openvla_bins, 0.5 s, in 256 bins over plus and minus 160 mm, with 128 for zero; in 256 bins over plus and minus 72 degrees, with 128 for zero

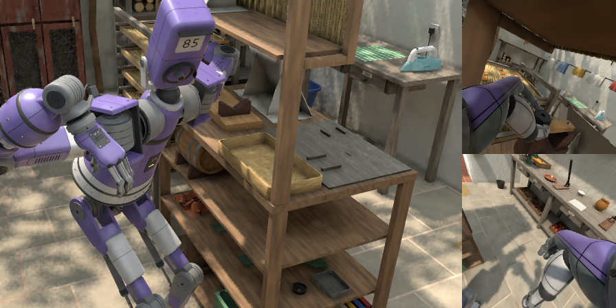R -276 55 1225, -9 75 65, 84 41 -35, 80, tips 15 -1 124, 21 95 125, 4 94 125, -12 95 122. L -120 -502 2270, 79 28 54, 29 61 -74, 18, tips 16 -24 124, 15 -70 125, 6 -45 63, -10 -43 56. Base. Camera 864, 5 -90 -44

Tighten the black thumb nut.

128 128 128 128 128 128 213 128 128 128 128 128 128 128 128 128 128 128 128 129 130 125 130 71 100 78 127 136 128 128 120 129 128 129 132 128 128 132 128 128 128
